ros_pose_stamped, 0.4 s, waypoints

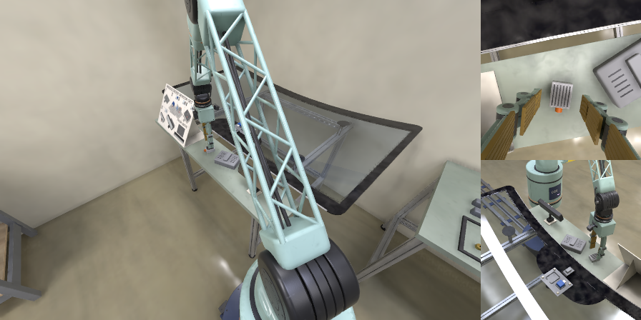R 824 -287 16, 0 0 -100, -95 32 0, 72. Camera 41 155 683, 54 -49 -69, -67 -74 0
pose: {position: {x: 0.8238, y: -0.2874, z: 0.0164}, orientation: {x: 0.581, y: -0.814, z: -0.001, w: 0.001}}
gripper: {position: 0.0718}

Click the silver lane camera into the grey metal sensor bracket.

pose: {position: {x: 0.8241, y: -0.2870, z: -0.0102}, orientation: {x: 0.581, y: -0.814, z: -0.001, w: 0.000}}
